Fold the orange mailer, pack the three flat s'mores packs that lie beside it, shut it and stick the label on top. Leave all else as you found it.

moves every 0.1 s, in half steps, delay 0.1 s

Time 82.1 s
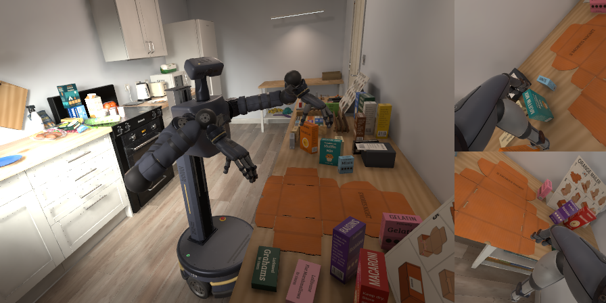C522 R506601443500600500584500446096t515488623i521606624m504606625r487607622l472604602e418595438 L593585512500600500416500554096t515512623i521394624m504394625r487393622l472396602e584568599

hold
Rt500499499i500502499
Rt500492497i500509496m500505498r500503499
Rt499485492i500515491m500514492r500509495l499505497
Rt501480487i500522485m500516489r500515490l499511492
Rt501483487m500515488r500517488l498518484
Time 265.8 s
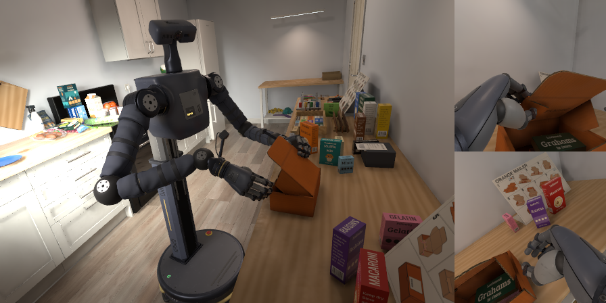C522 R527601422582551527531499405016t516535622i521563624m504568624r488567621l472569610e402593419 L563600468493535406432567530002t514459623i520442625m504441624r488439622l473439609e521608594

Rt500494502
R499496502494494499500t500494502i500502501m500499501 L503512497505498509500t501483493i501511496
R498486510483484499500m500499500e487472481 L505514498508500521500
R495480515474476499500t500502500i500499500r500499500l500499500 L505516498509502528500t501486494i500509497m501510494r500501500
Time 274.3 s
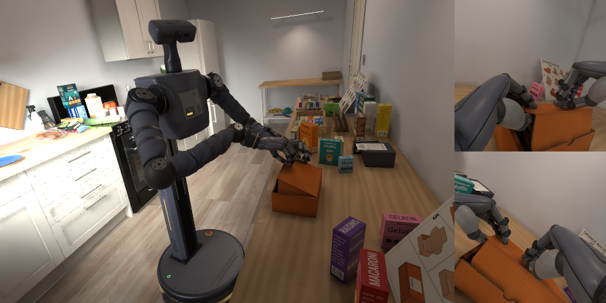C522 R551601456545589490587454482000t514544622i522552626m504552625r487551621l472553609e447579412 L562606469482536409421550536005t510464624i520451621m504438624r488430622l479430608e527604596

L506508501t500499499i500499500m500499500r499500500l499499500
L505504504t500499499i500499500m500499500r499500500l498499501
L507502510t501501499i500496500m500496500r500497500l499496500
L512502526t504513499i500485502m500487500r500493500l496487501
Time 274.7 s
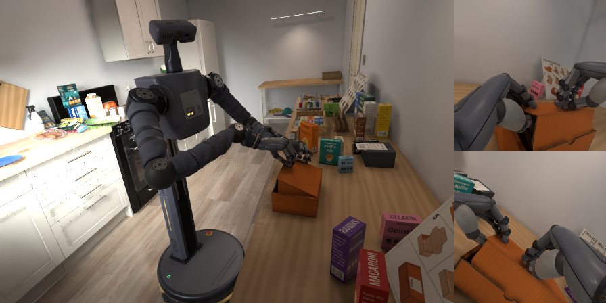C522 R552601456544589491587455482000t514544622i522552626m504552625r487551621l472553609e447579412 L562606469481537409420548536011t509468625i520449622m504436625r488427622l479428608e528603597

R500500500 L519500540t506507500i501487503m500495501r500495499l497495500
L523492550t507513499i501482503m500490500r499490499l498491500
R497502501 L523488555t503508500i501487502m500494500r499494499l497496500
R495514502501500503500 L521486549t500505500m500496500r500498500l497497500
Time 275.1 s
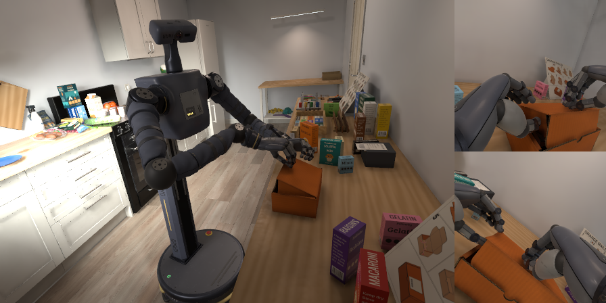C522 R552601456544589491587455482000t514544622i522552626m504552625r487551621l472553609e447579412 L565606475481537409420547536031t513477624i520436624m504427625r488421622l476420609e529599603

R492526503501500507500 L517486539r500504500l497503500
R491536505501500512500 L510490522m500502500r500506500l499505500
R492542503503500512500 Lt500499500m500501500r500506500
R495540502504500511500t501500500
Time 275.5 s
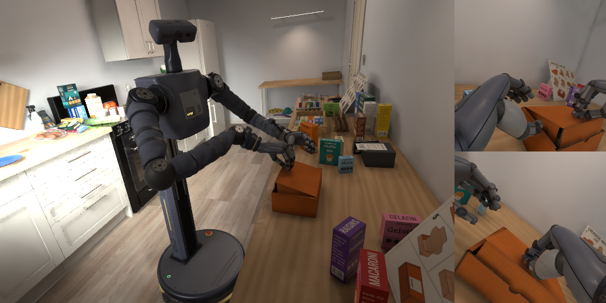C522 R550606456540591491589459482000t514544622i522552626m504552625r487551621l472553609e447580412 L570603485481537409420547536045t515483624i521425625m504423625r487419621l472419609e530594611

R495536502502500510500t501502499i500497499m500499499e501504503 Ll500501500
R497528501t500499500i500498499e502502501
R499516502t500499500
R499496502m500499500
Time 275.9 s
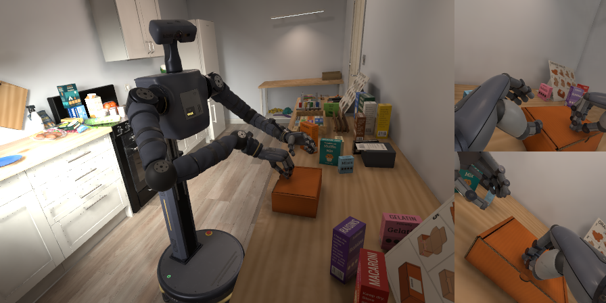C522 R549613457534594493592465481000t514544622i522552626m504552625r487551621l472553609e447581413 L570603485481537409420547536044t515483624i521424625m504424625r488423621l473421609e530594611

R497476501
R497462501500500500500t500498501i500501500m500501500r500502500l500502500
R495458502t500493501i500505501m500505500r500506501l500505500
R494458504t500486501i501513501m500507500r501508500l500511500
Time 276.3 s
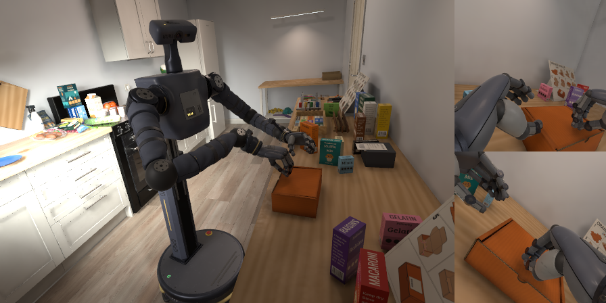C522 R548610457534594493592466481000t514543622i522552626m504552625r487551621l472553609e448580412 L570603485481537409420547536044t515483624i521424625m504424625r488423621l473421609e530594611

R492458503t501492501i500508500r500506500l500506500
R493460501t501488501i499512500m500511500r500511500l501508500
R495468502t501493501i499507499l500507500e508480493
R497482503l500507500
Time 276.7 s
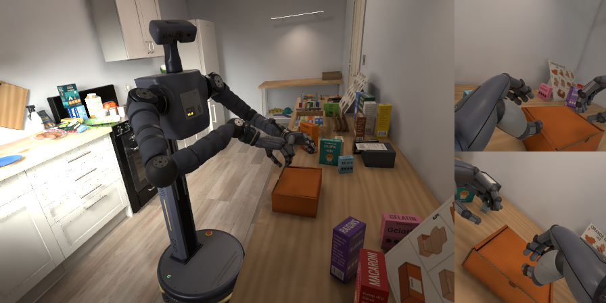C522 R547602458534594493592465481013t514533623i522561626m504558625r488559621l473562609e449577411 L570603485481537409420547536044t515483624i521424625m504424625r488423621l473421609e530594611

hold
R500500500t500500501i499499500
hold
Rt500501500
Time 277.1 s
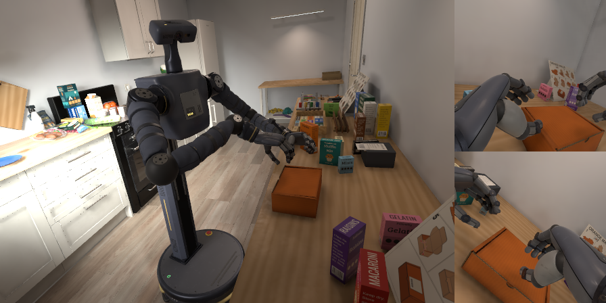C522 R546598458534594493592466481026t515526624i521568626m504567625r488567622l473569609e450575410 L570603485481537409420547536044t515483624i521424625m504424625r488423621l473421609e530594611

hold
R497498501
hold
hold
R498500499
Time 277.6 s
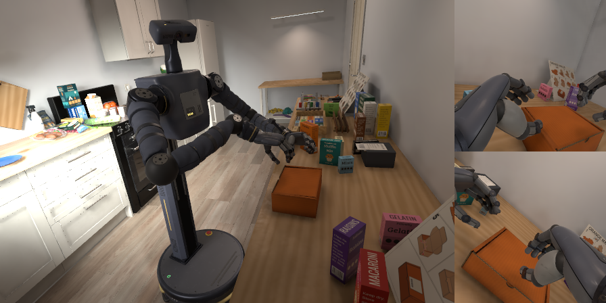C522 R546598458534594493592466481025t515527624i521566626m504567625r488567622l473569609e450575410 L570603485481537409420547536044t515483624i521424625m504424625r488423621l473421609e530594611

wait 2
R520498500502488492500t500499500i500501500m500501500r500501500 L510472535
R539498500502474481500l500501500 L520444571
R546498501504468478500 L524432588
R546496501504468478500t500499500i500501500m500501500r500501500 L522434587
